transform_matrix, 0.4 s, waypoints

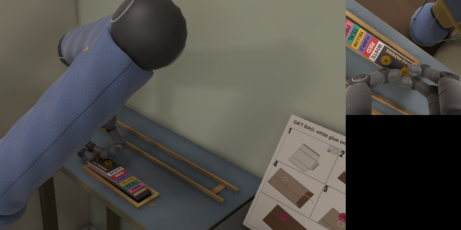R 482 7 36, 1 -1 -100, -72 69 -1, 4, tips 0 -17 158, 15 19 161, -15 1 157. Base. Camera 90 -1007 775, 46 74 -48, 86 -51 4
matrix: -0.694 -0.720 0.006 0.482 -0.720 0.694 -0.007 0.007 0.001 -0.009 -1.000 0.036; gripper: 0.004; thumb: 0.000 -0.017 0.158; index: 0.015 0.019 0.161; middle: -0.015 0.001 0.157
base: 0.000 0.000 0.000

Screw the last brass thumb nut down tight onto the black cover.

matrix: -0.781 -0.625 0.013 0.481 -0.625 0.781 -0.002 0.008 -0.009 -0.009 -1.000 0.035; gripper: 0.000; thumb: 0.000 -0.009 0.155; index: 0.015 0.007 0.155; middle: -0.015 0.001 0.156
